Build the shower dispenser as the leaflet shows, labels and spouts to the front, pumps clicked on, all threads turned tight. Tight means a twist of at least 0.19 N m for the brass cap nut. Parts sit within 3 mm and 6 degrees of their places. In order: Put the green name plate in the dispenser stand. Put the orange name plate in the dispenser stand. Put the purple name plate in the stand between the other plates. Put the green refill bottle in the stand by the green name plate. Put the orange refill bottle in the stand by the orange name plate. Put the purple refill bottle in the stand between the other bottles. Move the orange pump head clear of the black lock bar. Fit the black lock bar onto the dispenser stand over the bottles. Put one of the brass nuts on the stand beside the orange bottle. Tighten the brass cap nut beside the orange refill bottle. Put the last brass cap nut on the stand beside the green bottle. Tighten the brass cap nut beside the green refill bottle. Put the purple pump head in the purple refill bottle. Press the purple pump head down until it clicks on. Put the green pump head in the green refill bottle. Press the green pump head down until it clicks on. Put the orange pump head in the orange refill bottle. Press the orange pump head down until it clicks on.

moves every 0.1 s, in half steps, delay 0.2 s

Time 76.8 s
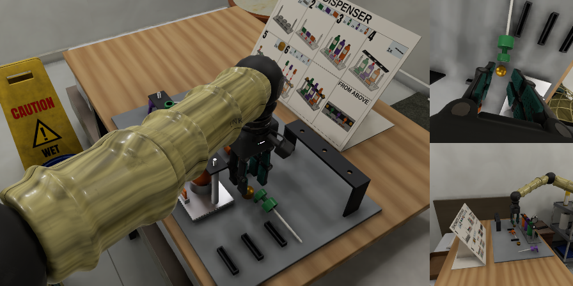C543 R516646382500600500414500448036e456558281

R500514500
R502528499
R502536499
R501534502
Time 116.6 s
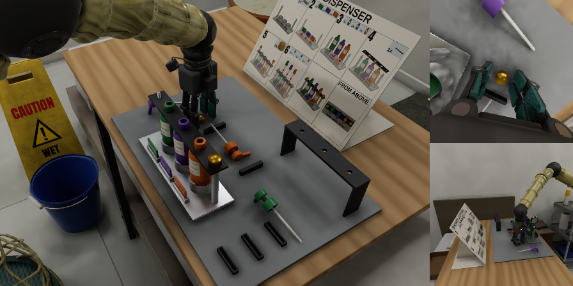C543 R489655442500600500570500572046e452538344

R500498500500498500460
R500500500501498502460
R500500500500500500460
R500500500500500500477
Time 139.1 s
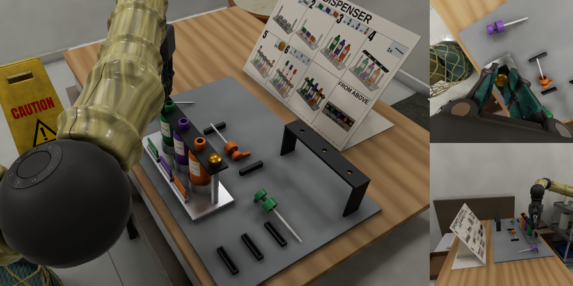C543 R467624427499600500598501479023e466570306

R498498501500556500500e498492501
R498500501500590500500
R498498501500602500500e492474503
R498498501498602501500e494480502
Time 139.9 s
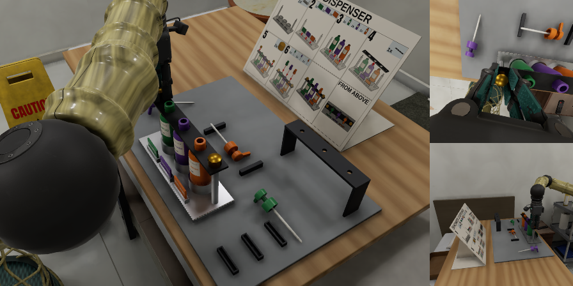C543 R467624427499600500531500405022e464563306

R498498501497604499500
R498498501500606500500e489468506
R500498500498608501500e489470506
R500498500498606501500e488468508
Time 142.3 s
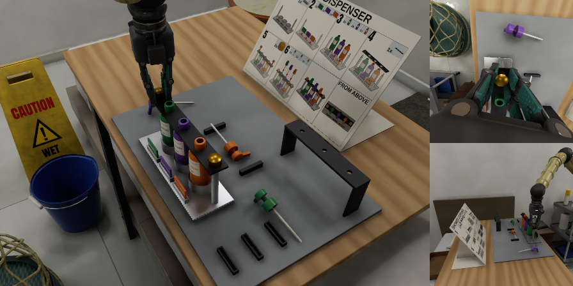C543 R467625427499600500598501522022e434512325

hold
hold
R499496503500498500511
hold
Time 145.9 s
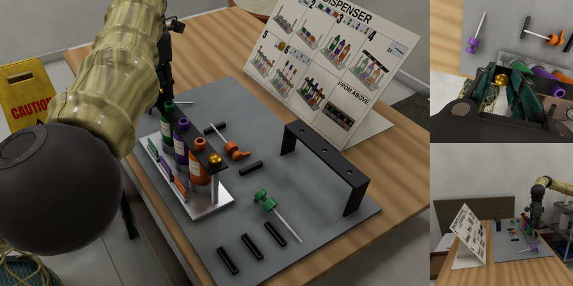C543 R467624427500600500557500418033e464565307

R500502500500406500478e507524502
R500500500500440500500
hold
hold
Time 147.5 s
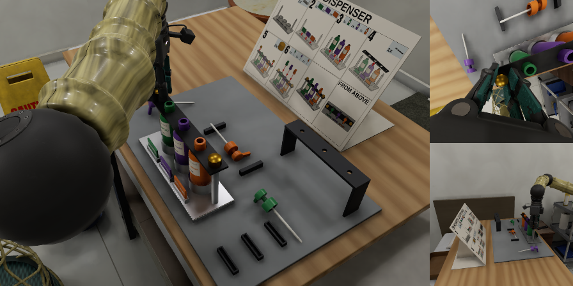C543 R467624427499600500480500402022e463560306

R498498501498608501500e487466506
R498498501498608501500e488468508
R498498501498608501500
R498498501498608501500e485462511
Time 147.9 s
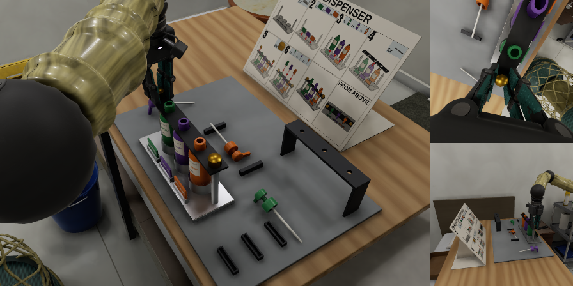C543 R467624427499600500416500446022e460554307

R501498502498606501500e486468509
R500498500498606501500
R500498500498608501500e482460515
R501498502498608501500
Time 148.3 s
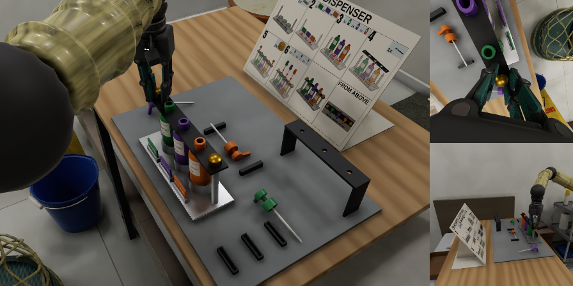C543 R467625427500600500403500524022e457546308

R501498502500606500500e479460513
R501498502500608500500e479462513
R500498500500606500500
R500498500500608500500e473454520
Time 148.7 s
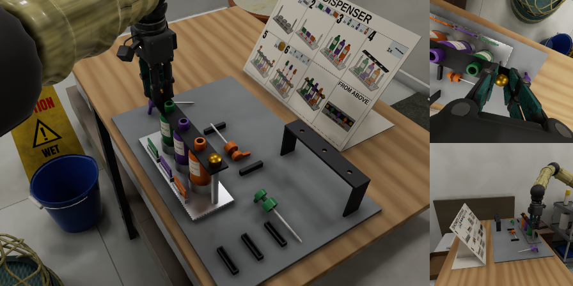C543 R467625427500600500450500587022e453537311

R501498502500608500500
R501498502500608500500e468454523
R499498503500606500500e468454523
R499498503500606500500e465452526
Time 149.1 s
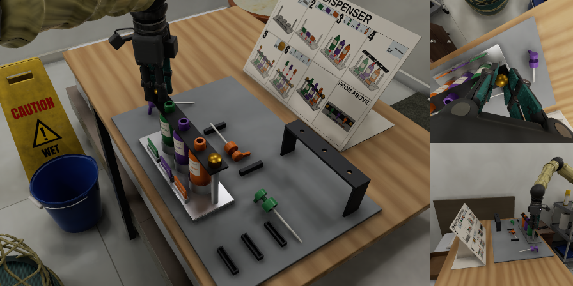C543 R467625427499600500528500596022e447527315

R499498503500608500500
R499498503500608500500e455450536
R499496503500608500500e456452538
R501496502500578500500
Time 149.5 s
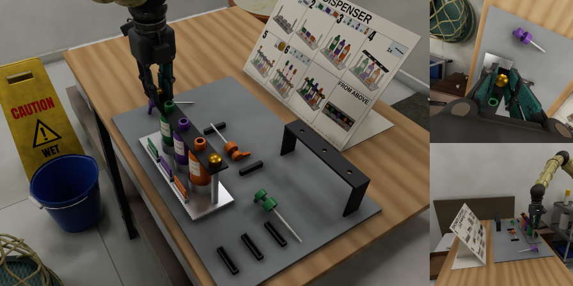C543 R467625427499600500589501546022e439516321

R501496502500536500500
hold
hold
R501496502500498500511
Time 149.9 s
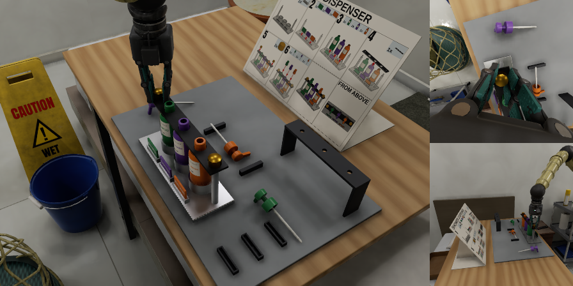C543 R467625427499600500600501501022e432509327

hold
hold
hold
R498500501498490501500
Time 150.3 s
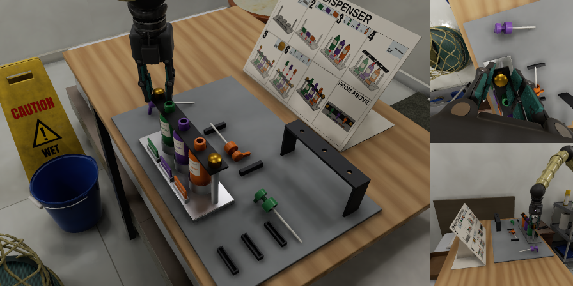C543 R467624427499600500600501501034e432509327

R498500501500452500500e525526479
R500502500500414500500e542544463
R501502497500398500500e546550462
R499500498500396500500e543550465
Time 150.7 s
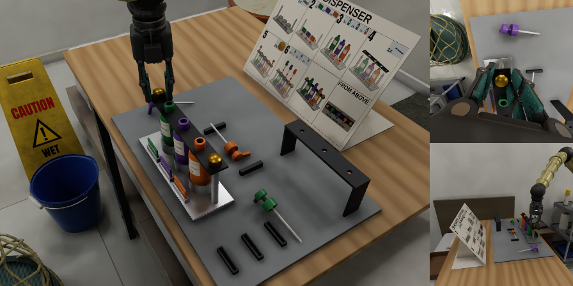C543 R467624427499600500597501525034e434511326

R498500501500398500500e538550468
R500500500500398500500e535550474
R500502500500398500500
R498502501500398500500e531546479
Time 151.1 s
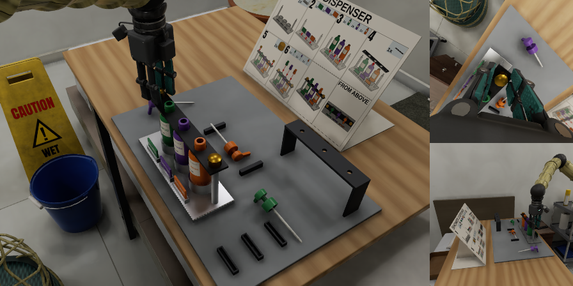C543 R467624427500600500551500586034e443522318

R498500501500396500500e534550480
R500500500500396500500e530548484
R500500500500398500500
R499500503500398500500e522542489
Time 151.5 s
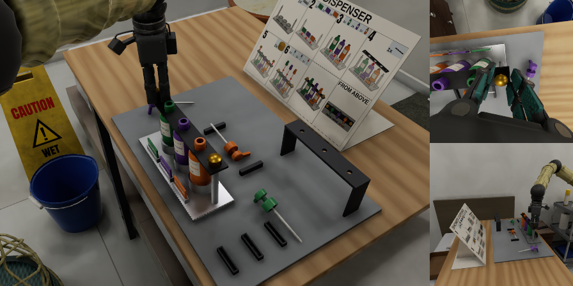C543 R467624427500600500476500597034e450532313

R499500503498398501500e524546490
R502502499498396501500
R500502500500396500500e518538490
R498500501500396500500
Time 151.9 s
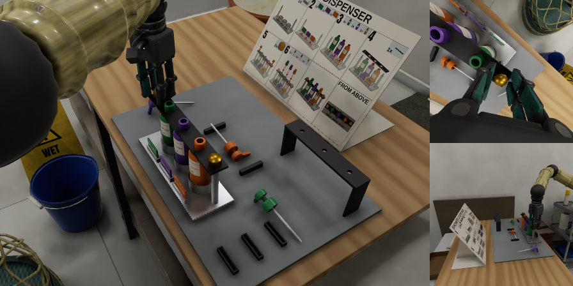C543 R467625427499600500415500553034e455541310

R498500501500396500500e516538492
R500500500501406502477
R500500500501444502500
R500500500500482500500
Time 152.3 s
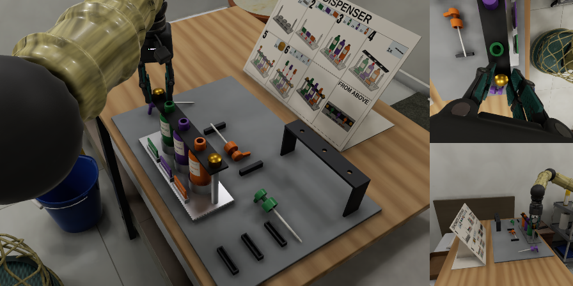C543 R467625427500600500402499478034e458549308

hold
R499500503499510498500
R498500501500548500500e495488504
R498500501500584500500e491478503
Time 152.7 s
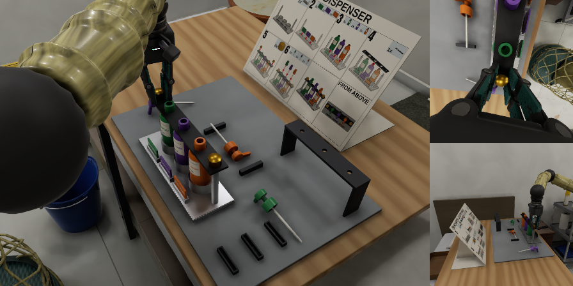C543 R467625427499600500407499464023e459551308

R500500500500600500500e487470506
R500500500500604500500
R501500502500602500500e482462510
R501500502500604500500e482464510
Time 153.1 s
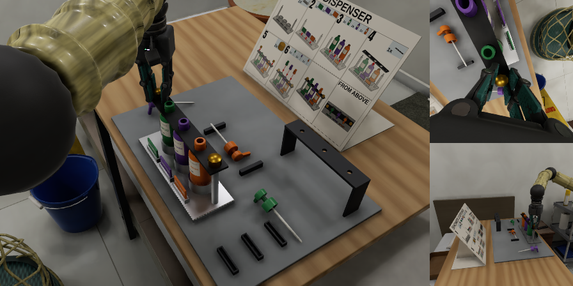C543 R467625427499600500403499524022e458547308

R501498502500602500500e481462513
R501498502498602501500e479460513
R500498500498606501500e476458516
R498498501500606500500e474456517
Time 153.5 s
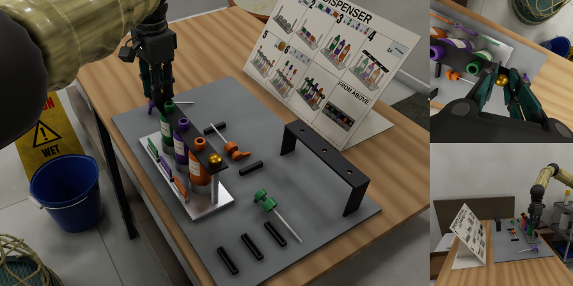C543 R467625427499600500446499584023e454538310

R498498501499608498500e473454520
R501498502500610500500
R499498503500608500500e466452526
R501498502500596500500
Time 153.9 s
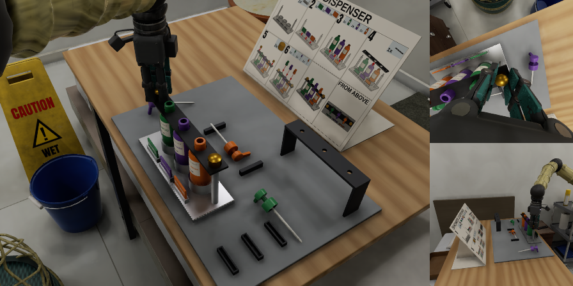C543 R467625427499600500520500598023e448529314

R500498500500560500500
hold
R500498500500506500500
hold
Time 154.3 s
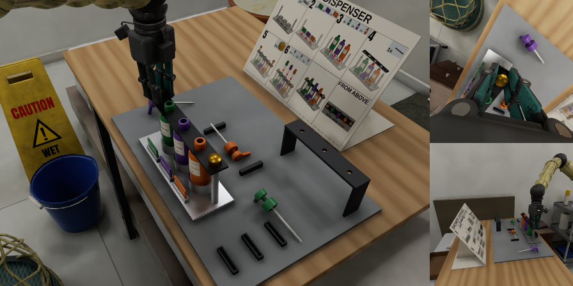C543 R467625427499600500567500574023e442521318

hold
R499498503500540500500e489484512
R499498503500572500500
R499498503499556498500e478474518
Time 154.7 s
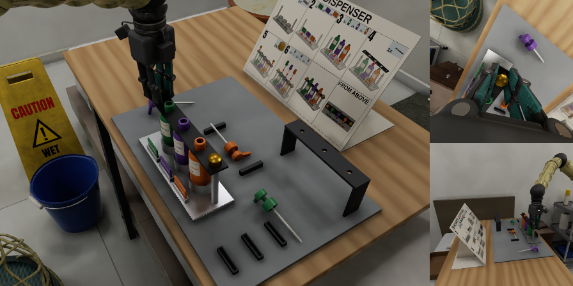C543 R467625427499600500570501571023e442520318

R500498500500526500500
hold
R500498500500502500500
R501498502500502500510
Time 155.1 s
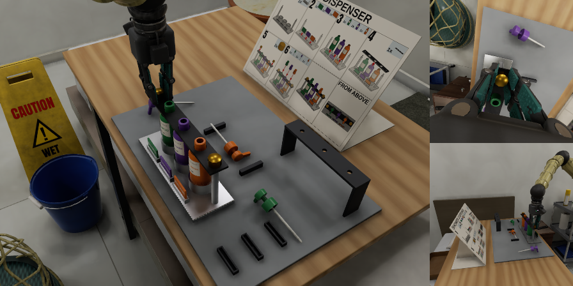C543 R467625427499600500589501546023e439516321

hold
hold
R498500501
R498498501
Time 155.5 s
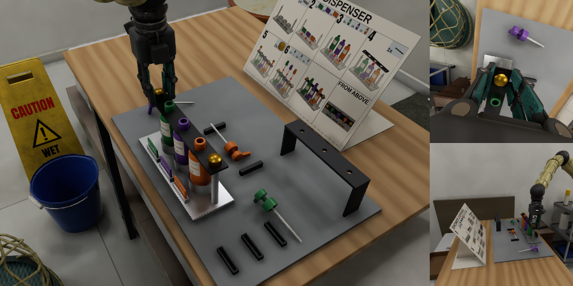C543 R467625427499600500589501545033e439516321

R498484501
R500466500497498499500
R499458498494490496500
R498462501489478493515e487486511
R493474511484466489500e487488532
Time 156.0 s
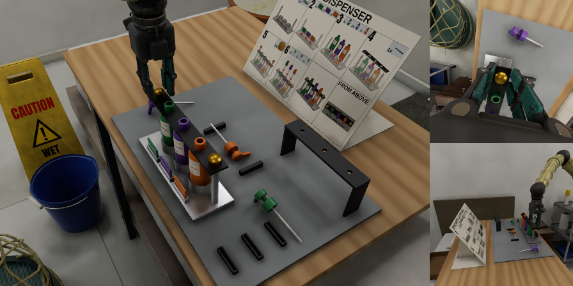C543 R467621427499600500589501545033e437515321

R489488525479456486500e485486556
R477500545477450480500e477482577
R470510561477446476500e471482592
R471516558481446475500e469482584
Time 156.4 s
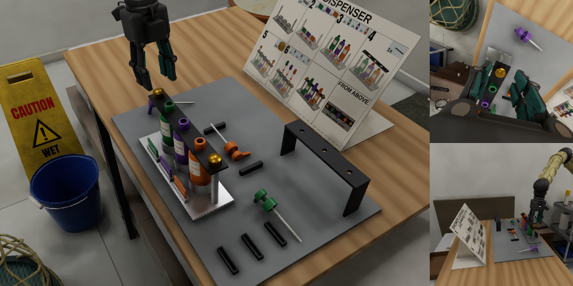C543 R466615429508599490576500565048e434511327

R476518550485448473500e468482568
R482524540489448472500e468484555
R484530535491446472500e469484546
R487538530492446469500e469484540
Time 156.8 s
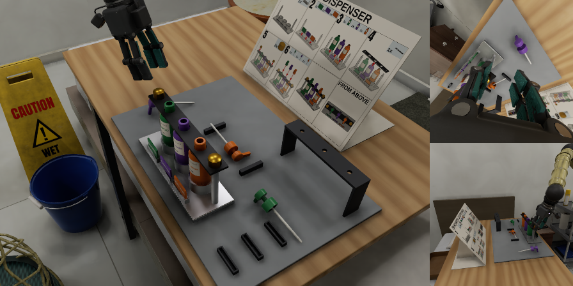C543 R460618441532593484544501590048e428508345

R489544525496446468500e472488537
R492552520500448468500e477492533
R494556515503448472500e485498530
R497560509504452473500e498508526
